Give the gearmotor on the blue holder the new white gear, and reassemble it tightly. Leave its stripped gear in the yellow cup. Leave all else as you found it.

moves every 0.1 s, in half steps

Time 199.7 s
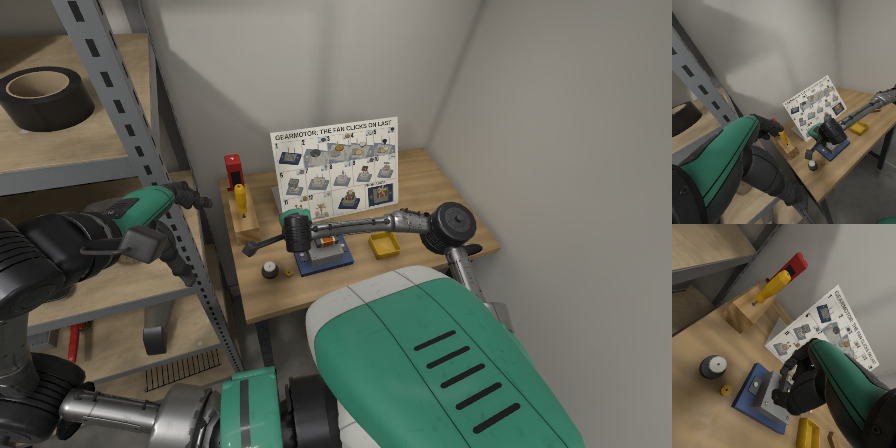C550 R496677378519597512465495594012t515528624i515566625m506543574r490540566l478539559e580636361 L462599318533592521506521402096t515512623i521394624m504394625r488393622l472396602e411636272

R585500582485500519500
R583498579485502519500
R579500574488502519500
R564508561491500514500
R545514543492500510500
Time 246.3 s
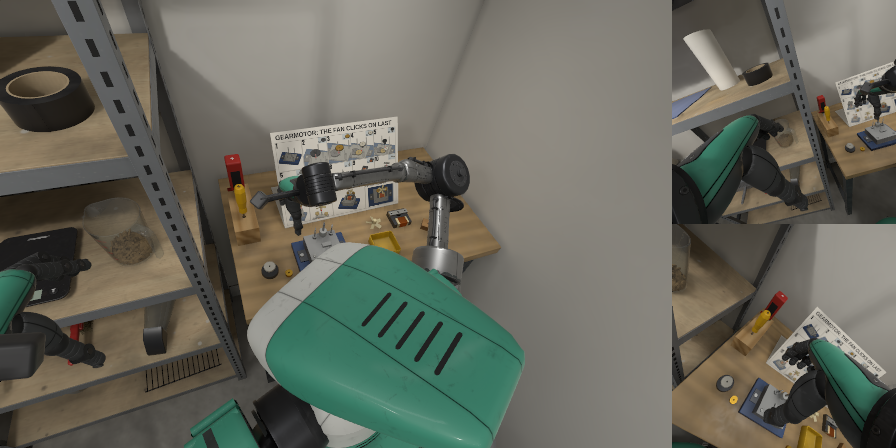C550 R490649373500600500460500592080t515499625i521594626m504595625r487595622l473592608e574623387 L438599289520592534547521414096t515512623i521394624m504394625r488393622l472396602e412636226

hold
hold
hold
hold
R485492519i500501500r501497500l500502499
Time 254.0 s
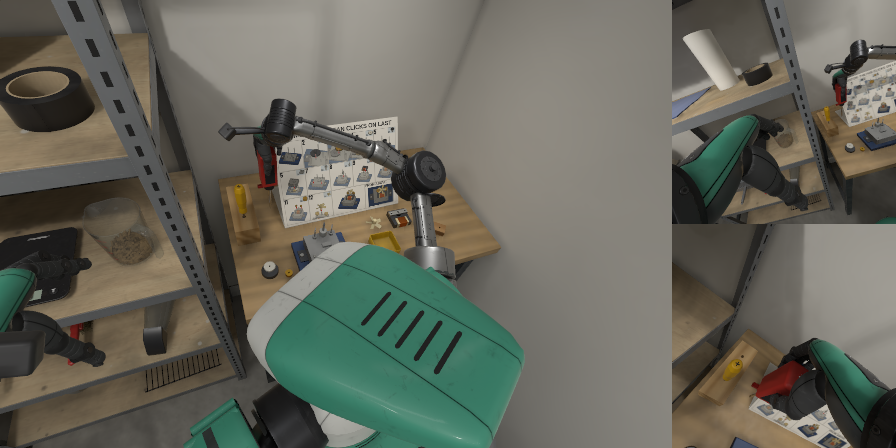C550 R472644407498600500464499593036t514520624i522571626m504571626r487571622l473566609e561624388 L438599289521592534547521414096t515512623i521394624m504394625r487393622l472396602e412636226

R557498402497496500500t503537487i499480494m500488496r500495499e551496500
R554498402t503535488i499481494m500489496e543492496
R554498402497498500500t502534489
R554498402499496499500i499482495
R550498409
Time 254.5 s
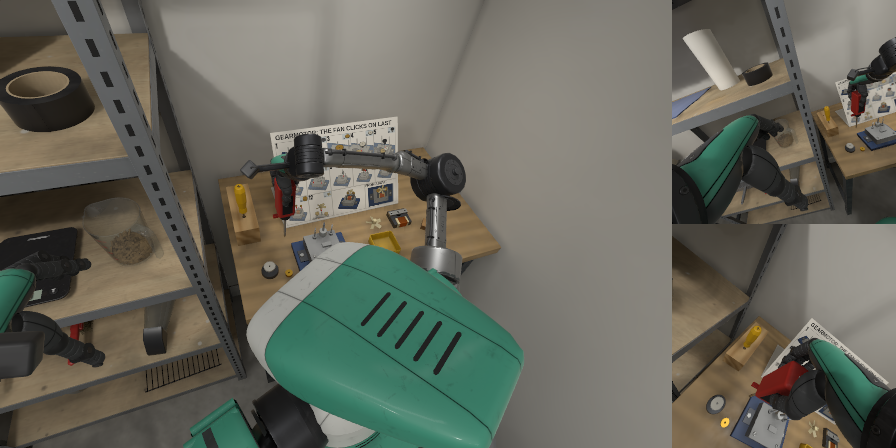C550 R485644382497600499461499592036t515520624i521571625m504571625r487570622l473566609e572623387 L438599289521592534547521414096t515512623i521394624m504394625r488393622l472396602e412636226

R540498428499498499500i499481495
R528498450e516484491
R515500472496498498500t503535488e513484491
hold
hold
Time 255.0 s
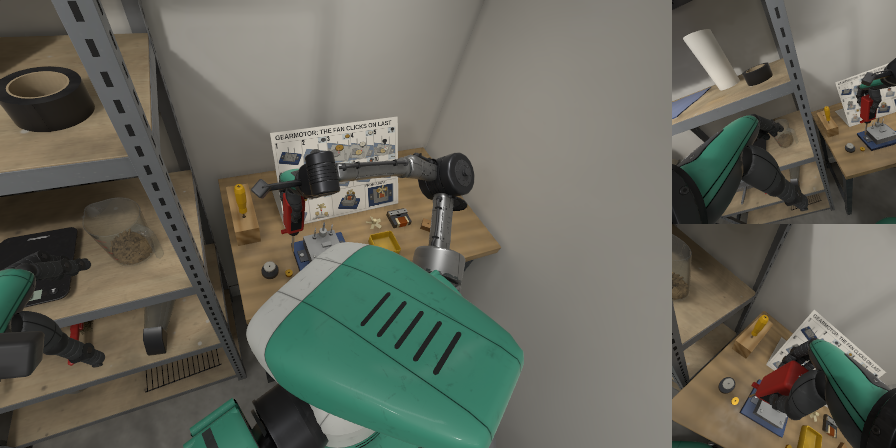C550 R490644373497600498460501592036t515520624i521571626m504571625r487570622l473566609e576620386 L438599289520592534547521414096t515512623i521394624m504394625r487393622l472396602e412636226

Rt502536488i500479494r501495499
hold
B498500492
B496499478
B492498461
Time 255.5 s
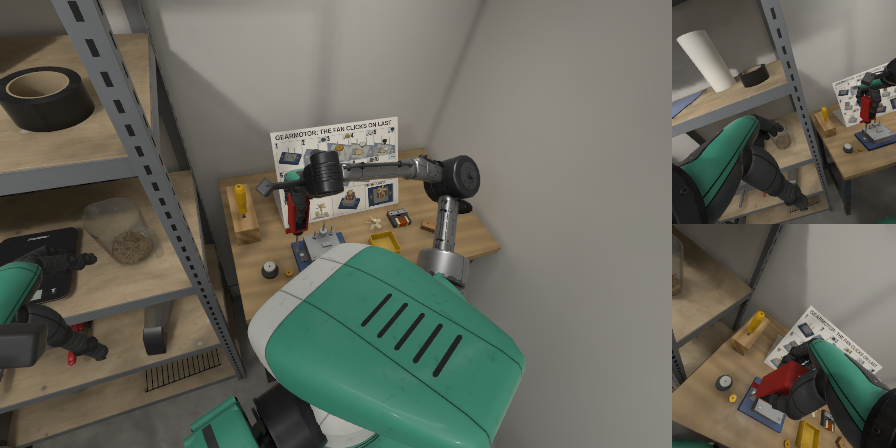C550 R494644374498600498464501593036t515520624i522571626m504571625r487570622l473566609e579620384 L439599292522592533544521413096t515512623i521394624m504394625r487393622l472396602e411636229

B489497448
B487497437
B486497429
B485496425
R499496499 B485496426
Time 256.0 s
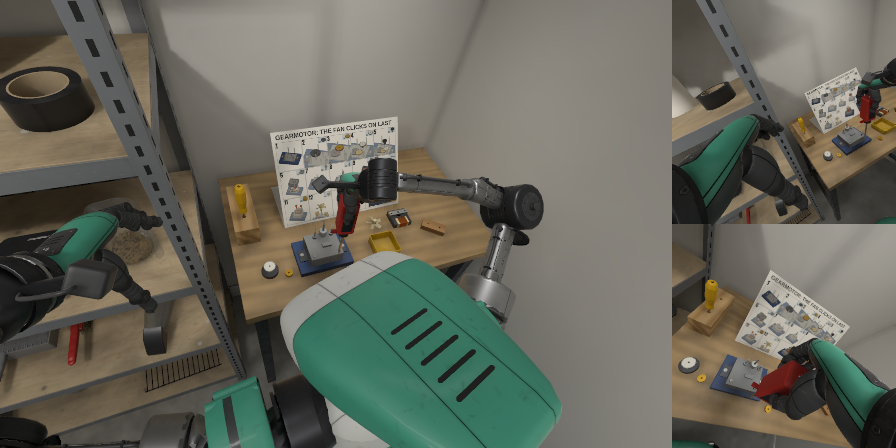C550 R525644375497600498487501599036t515520624i522571626m504571625r487570622l473566609e608620366 L452599309529592527522521405096t515512623i521394624m504394625r487393622l472396602e409636252

B486497432
B487498440
B490497452
B493498467
B497499484
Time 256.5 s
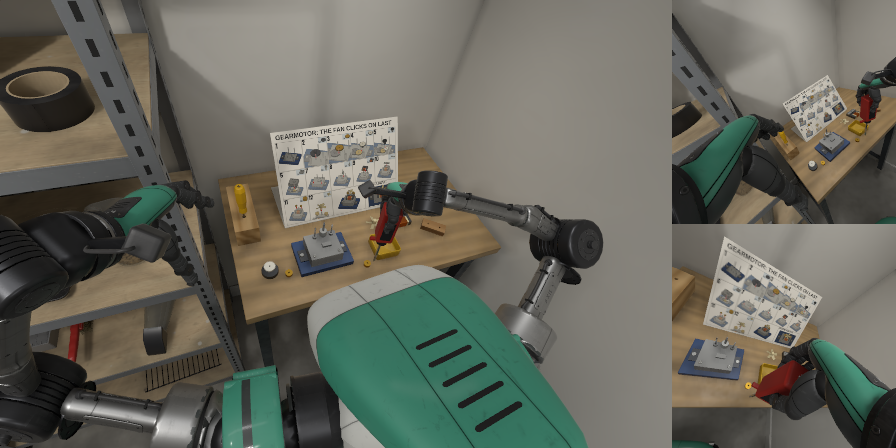C550 R547644371496600499504501600036t515520624i522571626m504571625r487570622l473566609e629620345 L463599318533592521505521402096t515512623i521394624m504394625r488393622l472396602e412636272

hold
hold
hold
hold
hold
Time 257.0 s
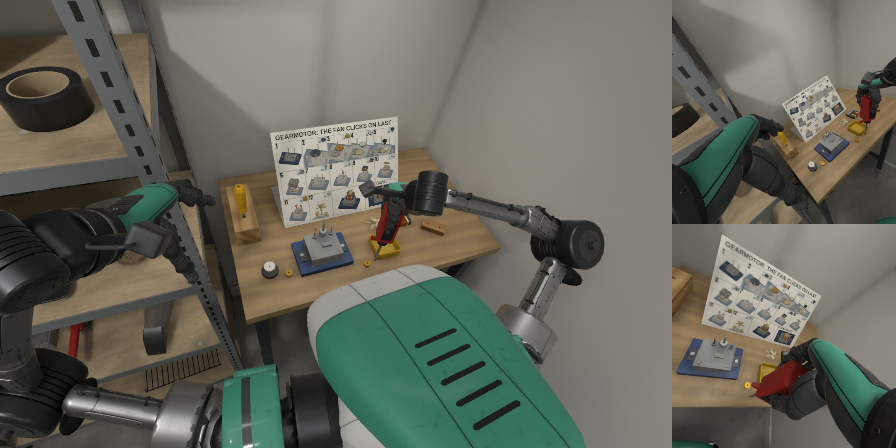C550 R547644371497600499504501600036t515520624i522571626m504571625r487570622l473566609e629620344 L463599319533592521505521402096t515512623i521394624m504394625r488393622l472396602e412636273

hold
hold
R497496497501492501500 Lt500499500i500501500m500502500r500502500l500501501
R493492493504482502500 Lt500496501i500505501m500505500r500505500l500503502
R491490490507472505500 Li500505501r500505500
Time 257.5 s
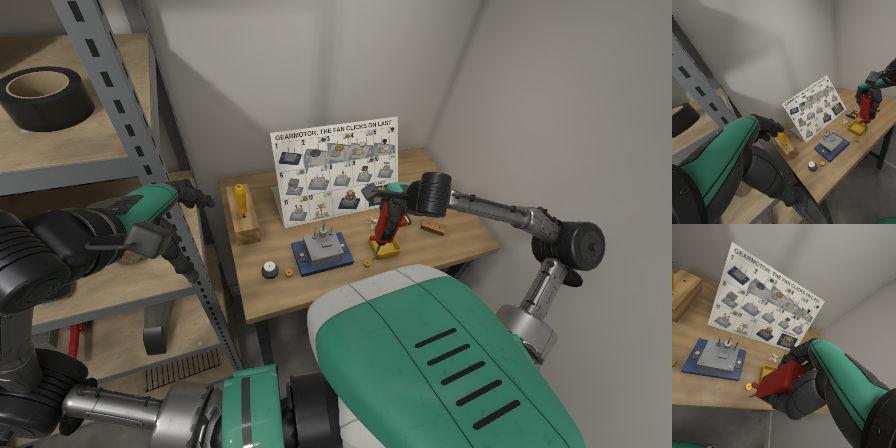C550 R546643371496600501496499600036t515520624i522571626m504571625r487570622l473566609e630621344 L463599319533592521505521402096t515510624i521398625m504397625r488397622l472397603e412636273

R486488488508466506500 L504502502t500495501i500504501m500505500r500505500
R486488488508462506500t503535488r501494498 L518514516497504494500t500489502i500505501m500501500l500502501
R486488488507462505500 L532528535495508488500t500498500i500501500m500502500
R488488490508462506500 L550544555491512484500
R488488490508462506500 L562554568489514483500
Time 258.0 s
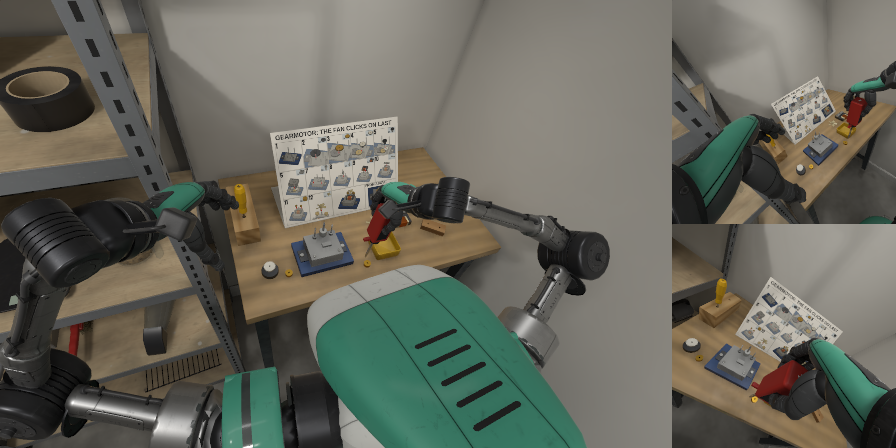C550 R542640368490599505464491593036t516520624i522571626m504571625r487570621l473566609e635625342 L471606327542590515500516401089t515505624i521401625m504400625r488400622l472400605e411639274

R486488488508462506500 L569558573490514480500
R486488488507462507500e520516490 L569560573491514478500
R486488488507462507500e519514488 L567560571491516478500
R486486488508462506500 L567560571491516478500
R486488488508462506500 L569560573490514477500
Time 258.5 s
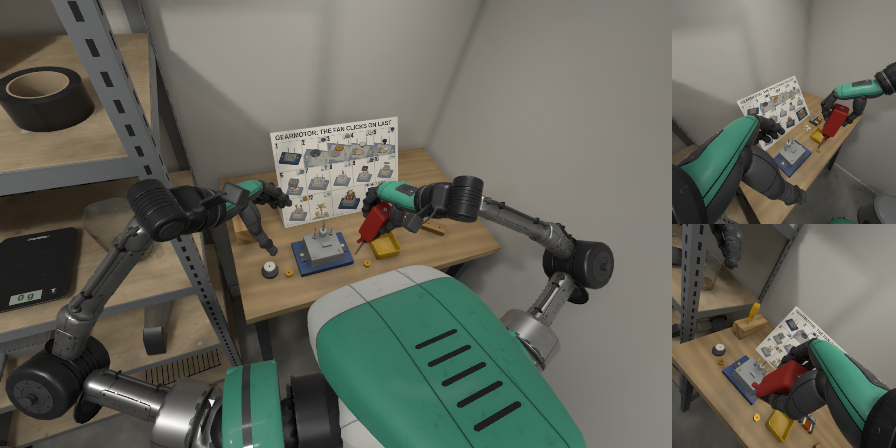C550 R538638365482598508435483574036t516520624i522571626m504571625r487570621l473566609e640630340 L490621344558581499489507401090t515506624i521400625m504401625r488400622l472400605e412645282

R488488490508462506500 L569560575490514477500
R488488490508462506500 L569560575491514478500e517530557
R488488490508462506500t502536487i498479493r500496499 L570560574490514480500e519528556
R488488490507462507500 L570562571491514478500e526536561
R488488490507462507500 L571562566491514478500e528542558
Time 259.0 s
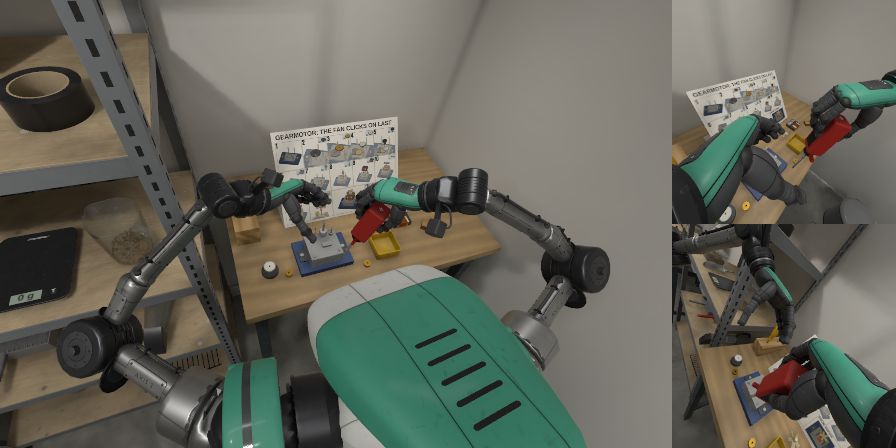C550 R534635362474596507415474547036t516520624i520571626m503571625r487570621l473566609e642634340 L508637362571568483476501403090t515506624i521400625m504401625r488400622l472400605e416653297

R486488491508464506500t502538486m501488496r501495499 L567560541494510484500
R486488491507468505500i500478493 L564556517
R491492490504476504500t502539486i500477493 L554548497
R495494491503484503500 L543536491
R499496496501492501500 L536528489
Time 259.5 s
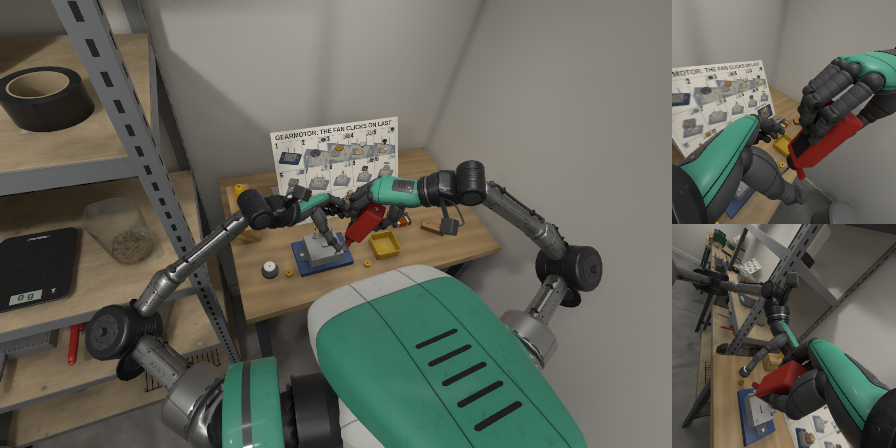C550 R531634361470595505408470526036t516520624i520571626m504571625r487570622l473566609e641637342 L522649365574564479473500404090t515506624i521400625m504401625r488400622l472400605e421660304

Rt501538486i500478493 L532526490
L519516494
Rt501537487
hold
hold
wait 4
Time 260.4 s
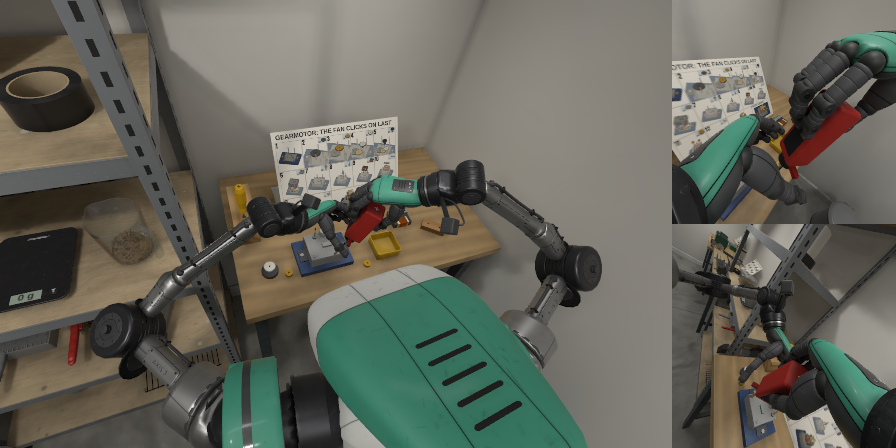C550 R531634361470595505408469525036t516520624i521571626m504571625r487570622l473566609e641637342 L526652364574564480473500404090t515506624i521400625m504401625r488400622l472400605e422661305

hold
hold
R501498499
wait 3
L501498499507506499500
L502496496516514496500
L502494496523520493500
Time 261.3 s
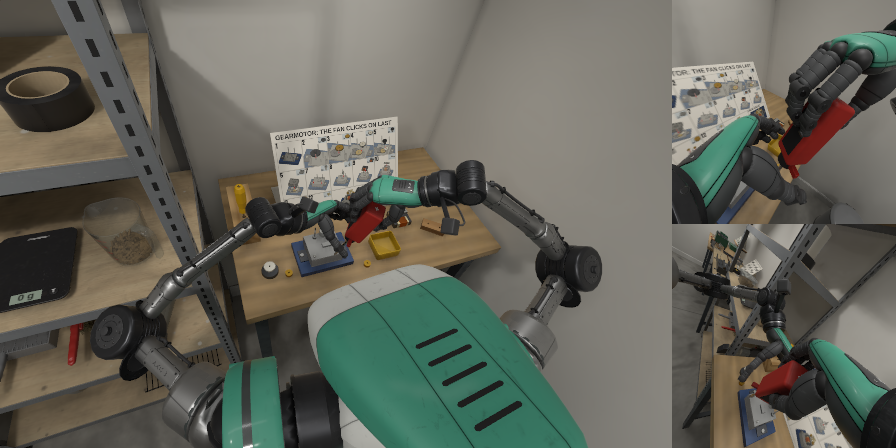C550 R532634361470595505408469525036t516520624i521571626m504571625r487570622l473566609e641637342 L526651363574564480467507406090t515506624i521400625m504401625r488400622l472400605e422662305

L500492494526522493500
L502494496522520494500
L502494496516514496500
L501498499509506498500
L500498497504502499500
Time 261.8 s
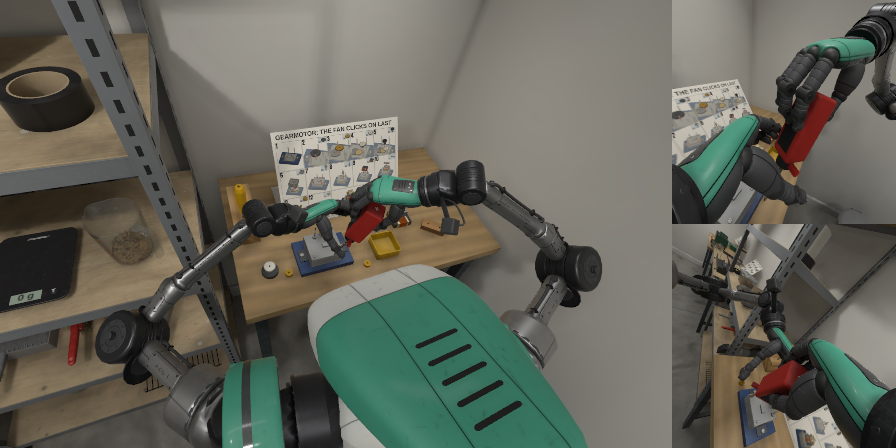C550 R532634361470595505408469525036t516520624i521571626m504571625r487570622l473566609e641637342 L526650363574564480457522413090t515506624i521400625m504401625r488400622l472400605e422666304

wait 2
L500500500
hold
Lt502483500i500508501
Lt503471502i500513502
Lt504468501i500513502
Lt503477499i500510500
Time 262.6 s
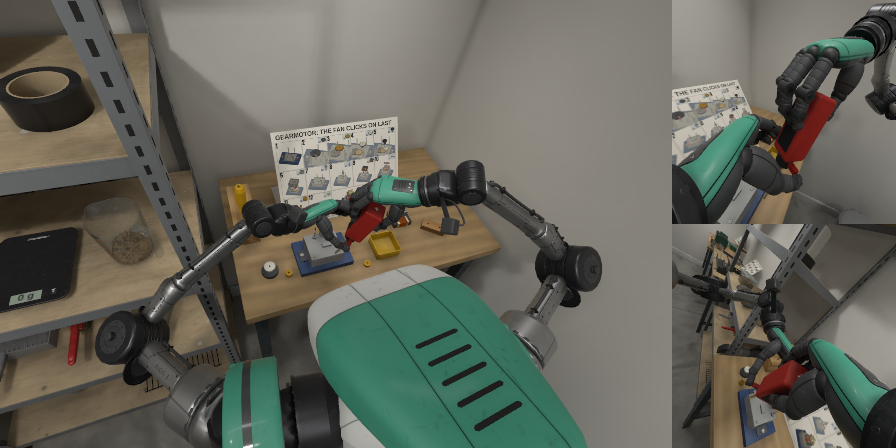C550 R532634361470595505408469525036t515520624i521571626m504571625r487570622l473566609e641637342 L526650363574564480457523413062t518483626i521412627m504401625r488400622l472400605e422667304

Lt503473496
Lt503472495i500504499
Lt503476494i500505499
Lt502482495i500509499
Lt500492497
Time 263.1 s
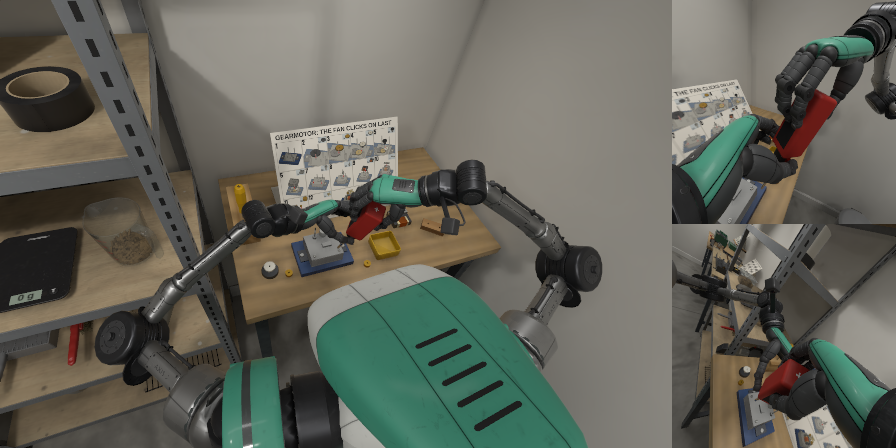C550 R532633361470595506408469526036t515520624i521571626m504571625r487570621l473566609e641637342 L526650362574564480456523413045t519466625i521412626m504401625r488400622l472400605e422667304

Lt499499499
Lt497506499
Lt497509499
Lt496509499
hold
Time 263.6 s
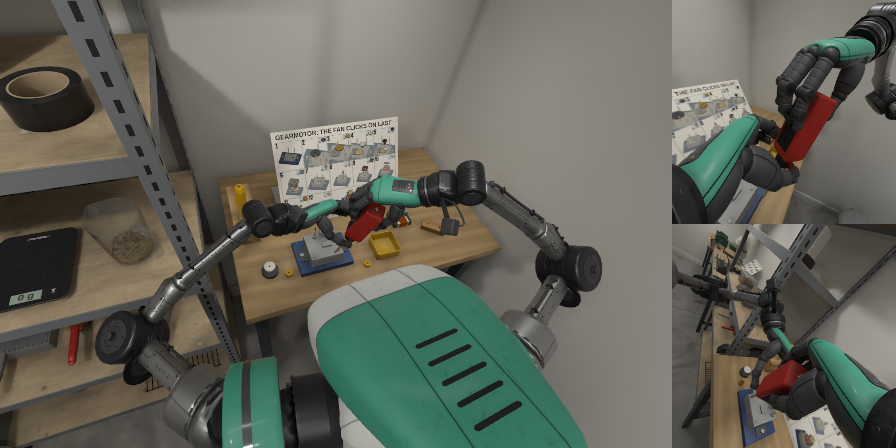C550 R531634361470595505408469525036t515520624i521571626m504571625r487570622l473566609e641637342 L526650363574564480457522413053t517478625i521420626m504401625r488400622l472400605e422667304

Lt498499500
L500498497i500504499
Lt500496500i500505499
Li500506499
Lt499496500
hold
Lt499497500i500504500
Lt500499500i500501500
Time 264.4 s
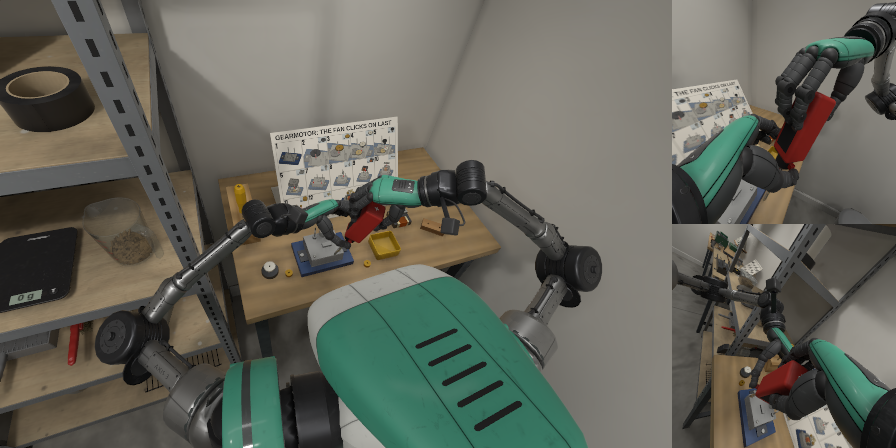C550 R532634361470595505408469525036t515520624i521571626m504571625r487570622l473566609e641637342 L526650363574564480457522413053t515479625i521421625m504401625r488400622l472400605e422667304

Lt500501500i500499500m500499500r500499500
Lt500502500i500499500m500498500r500498500l500499499
L499496499499500501500t500503500i500498500m500497500r500497500l500498499
L493492501493494501500t500503500i500498500m500497500r500497500
L486486502486488502500t500508500i500493500m500495500r500495500
L477480505478482506500t500519500i500487500l500499499
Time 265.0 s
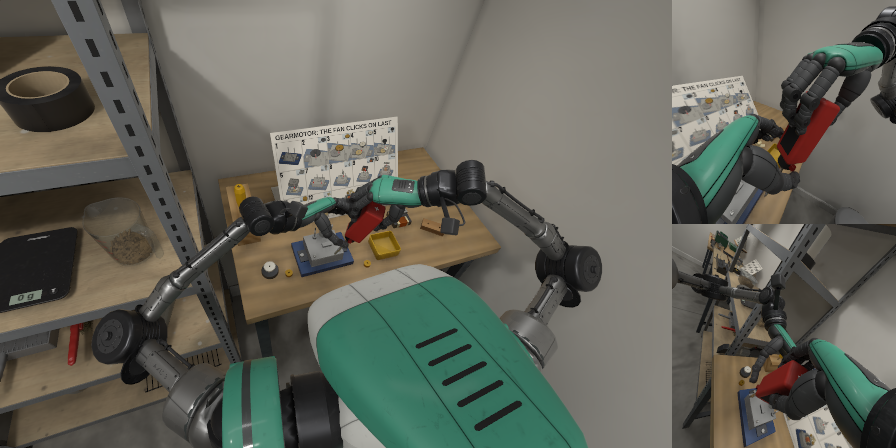C550 R532634361470595505408469525036t515520624i521571626m504571625r487570622l473566609e641637342 L524648363574564479461516409065t515485625i521415625m504396625r487395622l472398604e422665304

R499498499 L471474507474478507500t500522499i500484500m500497500r500497500l500498499
R493498504499508499500 L461466508477480507500t500517499
R484498509497518497500 L452456506483484505500t500509499
R474498516495528494500 L438446489494488508500e481460474
R468498518493534493500t502536488m500489497 L431440466504488513500e475458458
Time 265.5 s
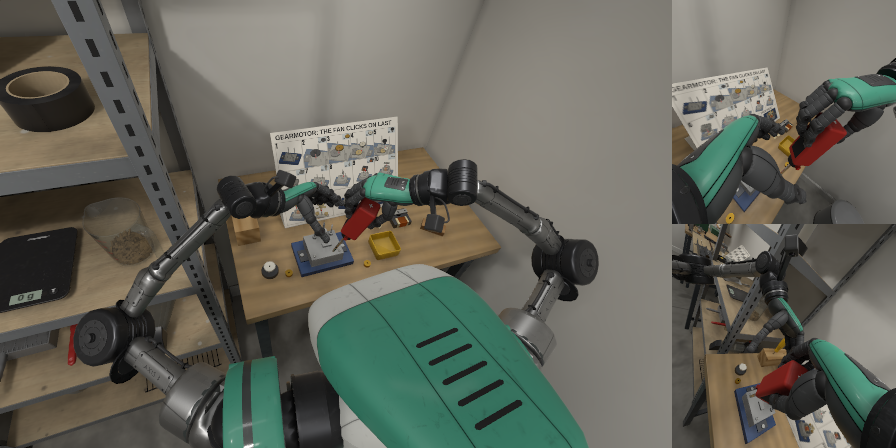C550 R528634364473596506412473539036t515520624i521571626m504571625r487570622l473566609e638635344 L512638363573566482475500403093t515505624i521401625m504394625r487393622l472396602e419656301

R465498518492538491500 L428438444508488517500
R465498518492538491500e455456516 L431440433509488519500
R465500521492538491500 L435442429510488520500
R466500523493538493500 L435444429510486520500m500502500r500502500
R465500521493538493500 L435442429510486520500m500503500r500503500
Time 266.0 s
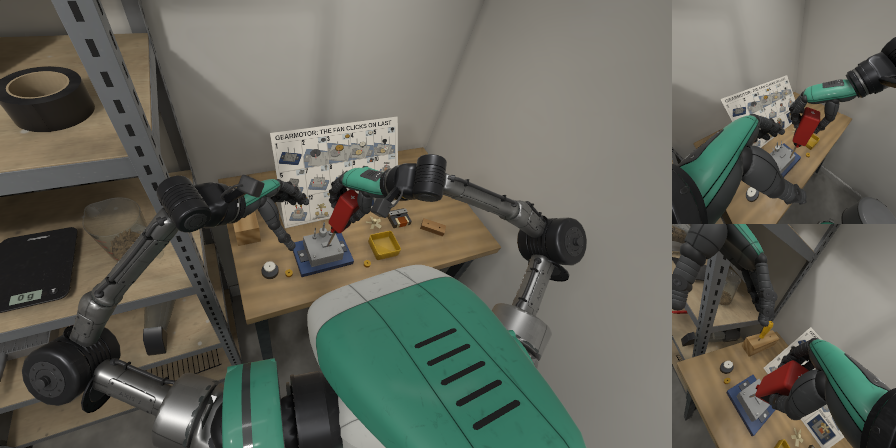C550 R519635369483598506429484568036t515520624i521571626m504571626r487570622l473566609e626625349 L493623347562578497488506401093t515506624i521401625m504395625r487394622l472396602e413647287

R467500520492538491500t503535488i499479493 L435442429509486522500m500504500r500504500
R467500520492538491500 L435442429509488522500m500504500r500504500l500501500e492472456
R466500523492538491500 L434444430510488520500m500504500r500504500l500502501
R468500521493538493500 L435444429510486520500l500502501
R469502520492538491500 L437446431509486522500l500503502
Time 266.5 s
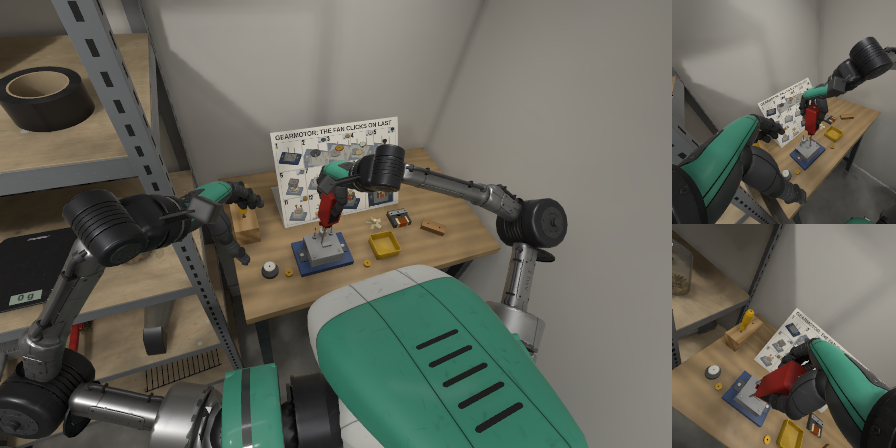C550 R511636375492600502455495589036t516520625i521571625m504571625r487570622l473566609e610615351 L476609330547588512499514401090t515506624i521401625m504400625r488400622l472398603e411641275

R472502517492538491500 L439446433509488522500
R477508516493536493500 L443450441509488519500
R480530513496524496500 L455462454506490516500
R481550512497512497500e478508506 L470474467504494510500
R488558508e494514508 L488486484501498507500e503492500
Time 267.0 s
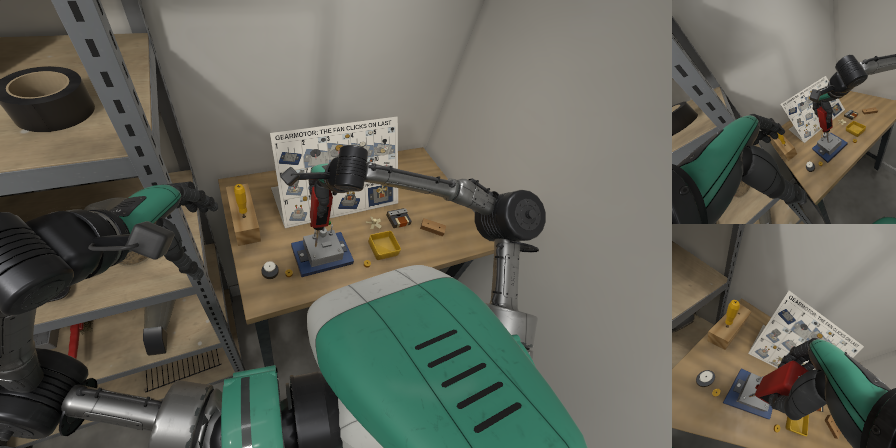C550 R506644378497600498476501597036t516520625i521571625m504571625r487570622l473566609e598613352 L464599318534592521505520402090t515506624i521401625m504400625r488400622l472400605e412636273

R497550503e502514509 Le501496499
R501526499
hold
hold
R500496500 L499500499
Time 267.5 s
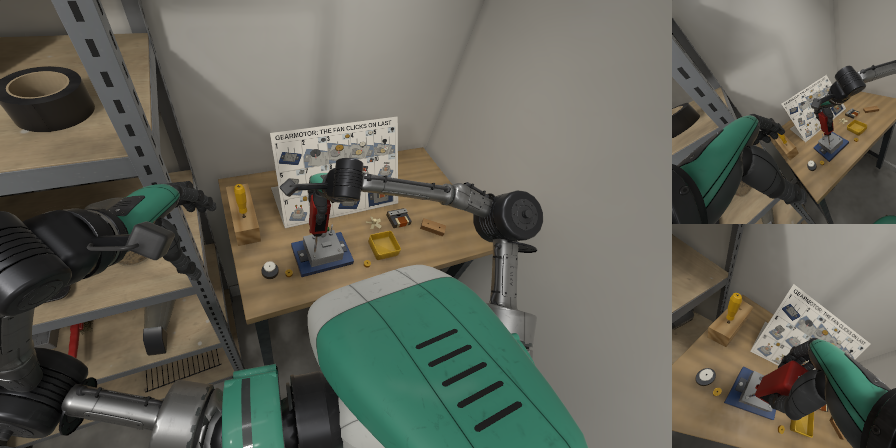C550 R506649378497600498476501597036t516520625i521571625m504571625r487570622l473566609e598615353 L464599318533592521505520402090t515506624i521401625m504400625r488400622l472400605e412635273

hold
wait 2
Rt501536488m500489496
hold
hold
R500510500
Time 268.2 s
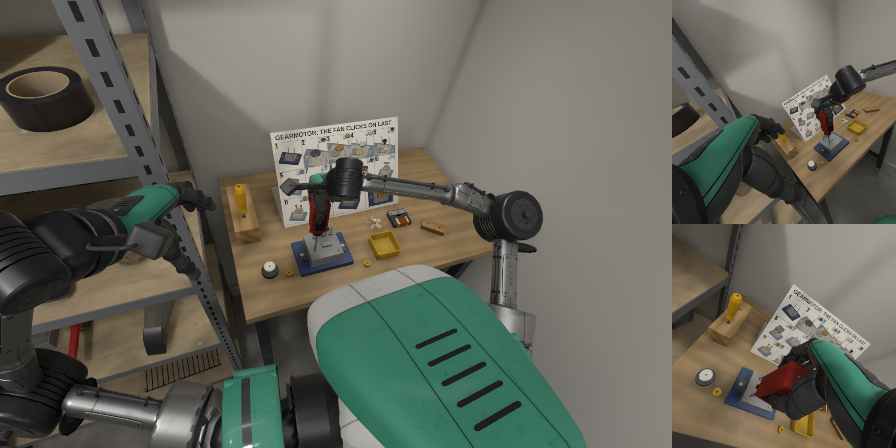C550 R506649379497600498476501597036t516520625i521570625m504571625r487570622l473566609e598615353 L463599318533592521505520402090t515506624i521401625m504400625r488400622l472400605e412636273

R501520501
R501520501499500499500
R500514500
R499514499
R500516497
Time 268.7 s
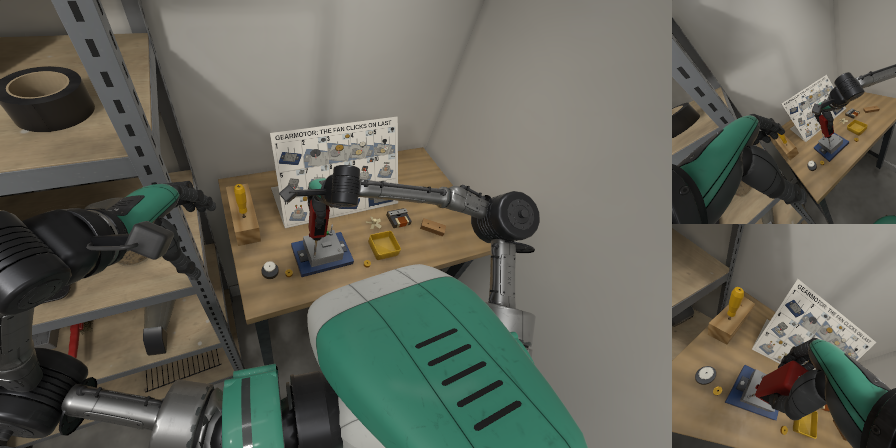C550 R505654379497600498475502597036t515520625i521570625m504571625r487570622l473566609e598617354 L463599318533592521505520402090t515506624i521401625m504400625r488400622l472400605e412636273

R501516499
R503522500
R501522501t502538487i499478493m501488496
Rt502539486
Rt504542483i499477493r501495499
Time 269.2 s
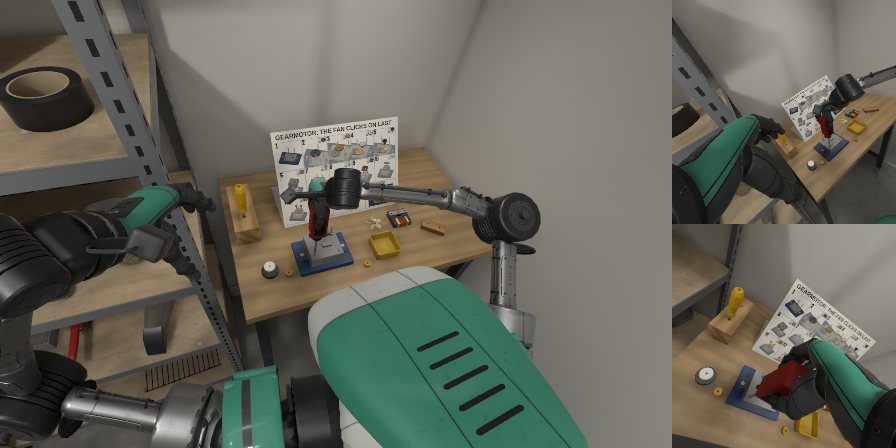C550 R506655379497600498476501597035t516520624i521570625m504571625r487569621l473566609e599617355 L464599318533592521505520402090t515506624i521401625m504400625r488400622l472400605e412636273

Rt504543483m500488496
hold
Rt503543482i499476492m500487496
hold
hold
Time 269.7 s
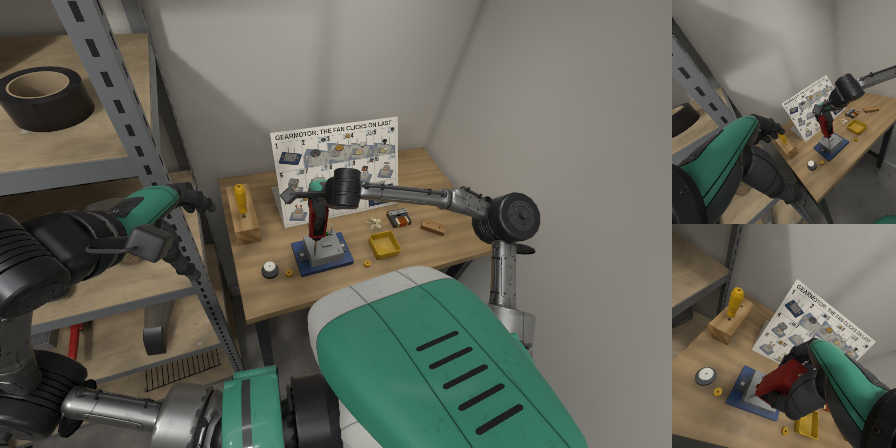C550 R505654379497600498476501597035t518521624i521572625m504571625r488569621l473566609e599617355 L463599318533592521505520402090t515506624i521401625m504400625r488400622l472400605e412636273

hold
hold
hold
hold
hold
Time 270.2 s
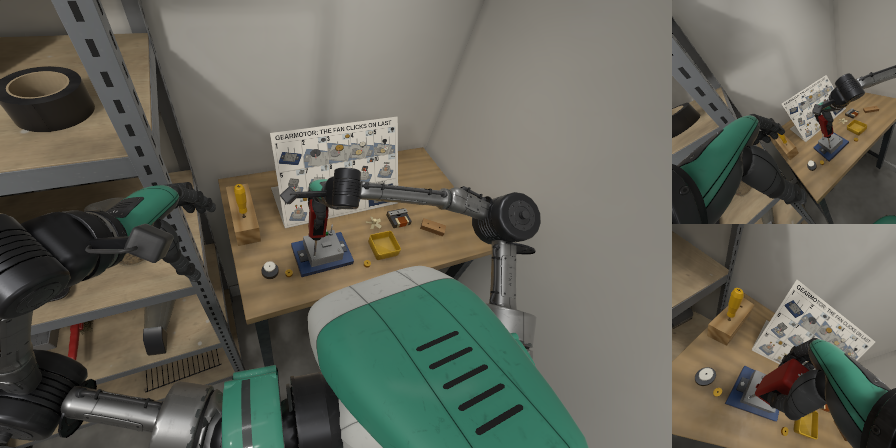C550 R505654379497600499476500597035t519521624i521572625m504571625r488569621l473566609e599617355 L463599318533592521505520402090t515506624i521401625m504400625r488400622l472400605e412636273

hold
hold
hold
hold
R501526501
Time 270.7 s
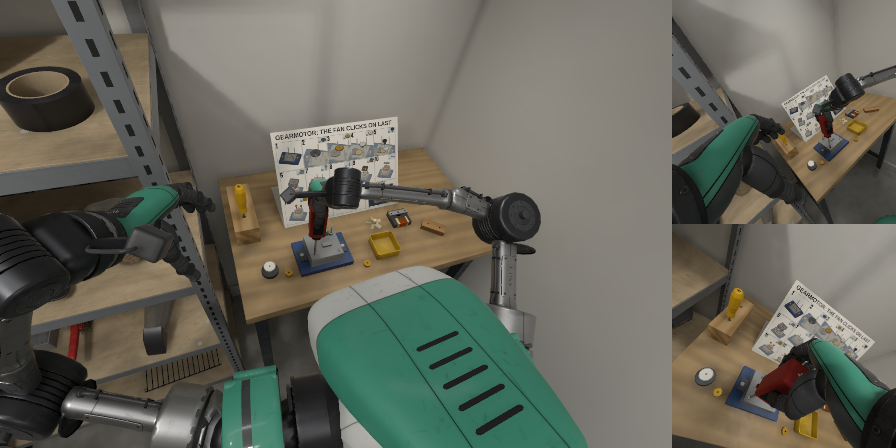C550 R505654379497600499476500597035t519521624i521572625m504571625r488569621l473566609e599617355 L464599318533592521505520402090t515506624i521401625m504400625r488400622l472400605e412636273

hold
hold
hold
hold
hold
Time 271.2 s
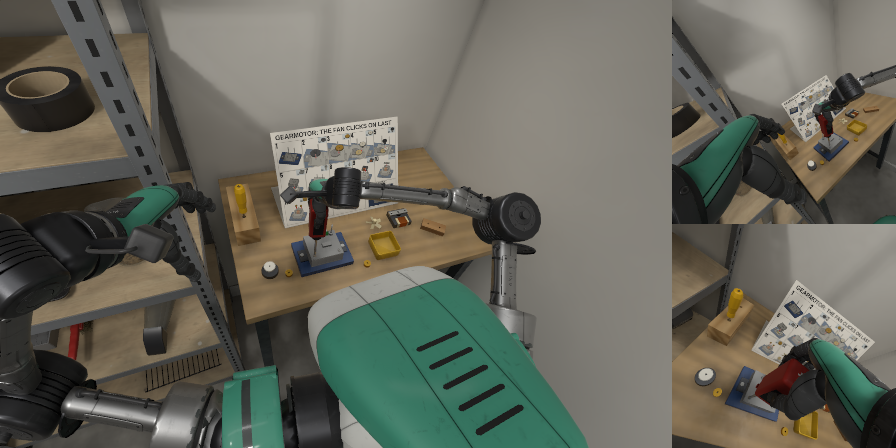C550 R506654379496600499476500597035t519521624i521572625m504571625r488569621l473566609e599617355 L464599318533592521505520402090t515506624i521401625m504400625r488400622l472400605e412636273

hold
hold
hold
hold
hold
